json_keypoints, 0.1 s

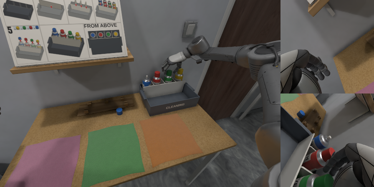R 770 -406 178, 34 -2 -94, 20 98 6, 50, tips 13 18 134, 25 83 135, 6 86 135, -11 82 131. L 488 397 249, -3 14 -99, -99 -15 1, 69, tips 12 -8 134, 25 -93 135, 6 -93 135, -11 -94 131. Base. Head -15 38. Camera 138 -22 546, 76 -20 -62, -26 -97 0
{"right": {"points": [729.3, -404.3, 290.7, 763.4, -440.5, 176.0, 777.6, -372.0, 180.0], "thumb": [13.3, 18.3, 133.5], "index": [25.4, 83.4, 135.3], "middle": [6.2, 85.6, 134.9], "ring": [-11.5, 82.2, 130.9]}, "left": {"points": [491.6, 380.3, 367.8, 444.4, 390.2, 249.2, 532.3, 403.4, 248.7], "thumb": [11.6, -8.2, 134.0], "index": [24.6, -93.1, 135.0], "middle": [6.3, -93.5, 135.3], "ring": [-11.2, -93.7, 131.1]}, "base": [0.0, 0.0, 0.000], "head": [-0.262, 0.663]}

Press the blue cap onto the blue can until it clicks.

{"right": {"points": [729.4, -404.2, 290.9, 763.6, -439.5, 176.2, 777.5, -372.7, 180.1], "thumb": [12.9, 18.7, 133.6], "index": [25.2, 82.9, 135.3], "middle": [6.3, 83.6, 135.0], "ring": [-11.5, 82.6, 130.9]}, "left": {"points": [491.7, 380.4, 367.7, 444.3, 390.1, 249.2, 532.5, 403.4, 248.6], "thumb": [11.9, -7.7, 134.0], "index": [24.6, -93.0, 135.0], "middle": [6.3, -93.0, 135.4], "ring": [-11.1, -93.6, 131.1]}, "base": [0.0, -0.2, 0.000]}
